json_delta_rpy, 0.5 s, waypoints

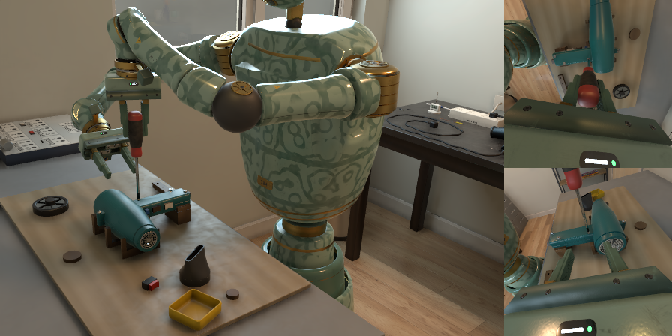R 473 -158 120, 0 91 -42, 100 1 1, 56. L 473 -67 243, 0 1 -100, 93 -37 0, 29. Base. Camera 926 902 586, -58 -72 -37, -79 61 4

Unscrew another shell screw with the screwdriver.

{"right": {"position": {"x": 0.5, "y": -0.1, "z": 0.0}}, "left": {"position": {"x": 0.0, "y": 0.0, "z": -4.0}, "rotation": {"roll": -0.2, "pitch": -0.1, "yaw": 50.4}, "grip": 0.01}}
